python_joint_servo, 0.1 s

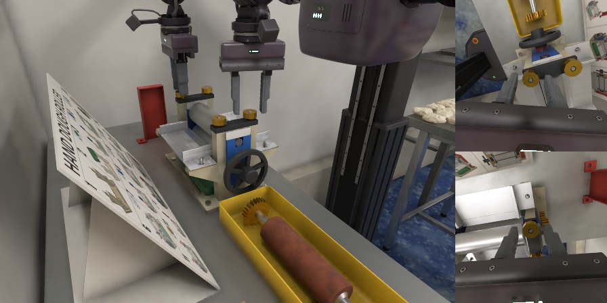R joints 119 30 -117 105 -72 21 167, 472 -124 206, 0 0 -100, -8 -100 0, 42. L joints 128 23 -121 118 -61 24 -110, 404 77 205, 0 1 -100, 93 -37 0, 42. Torso joints 785. Base. Camera 696 527 391, -42 -78 -47, -88 48 -1
right.servo_j([2.081, 0.519, -2.043, 1.824, -1.264, 0.372, 2.913])
right.gripper.move(0.042)
left.servo_j([2.238, 0.401, -2.119, 2.056, -1.068, 0.418, -1.928])
left.gripper.move(0.042)
torso.move(0.785)
base.move(0.000, 0.000, 0.000)

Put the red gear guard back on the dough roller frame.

right.servo_j([2.120, 0.529, -2.041, 1.825, -1.284, 0.409, 2.868])
right.gripper.move(0.055)
left.servo_j([2.271, 0.413, -2.099, 2.060, -1.090, 0.458, -1.932])
left.gripper.move(0.045)
